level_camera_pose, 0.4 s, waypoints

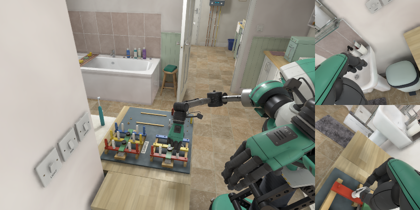R 110 727 721, -2 100 -2, -24 -3 -97, 0, tips 16 39 124, 16 59 125, 6 45 63, -10 43 56, -22 42 51. L 211 349 276, 0 100 0, 100 0 9, 96, tips 15 12 123, 21 -106 124, 4 -106 125, -13 -107 122, -28 -104 102. Base. Camera 831, 0 53 85, 100 -1 0
R528682430498600498476497403000t500500500i500500500m500500500r500500500l500500500 L553587319500600500600500509096t500500500i500500500m500500500r500500500l500500500 B500500500

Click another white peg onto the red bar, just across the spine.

R528685431498600498475497403000t502515494i502484494r500501500
